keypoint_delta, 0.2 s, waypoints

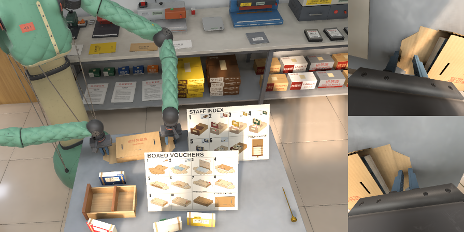R -450 1358 1060, 5 100 1, -99 5 -15, 14. L -87 1352 1119, -5 100 -1, -99 -5 -16, 38. Base. Camera 1372, -4 72 70, 100 5 0

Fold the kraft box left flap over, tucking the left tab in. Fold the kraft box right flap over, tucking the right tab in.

R499505500496501499505500501 L494491499502499500493499499 B500500500
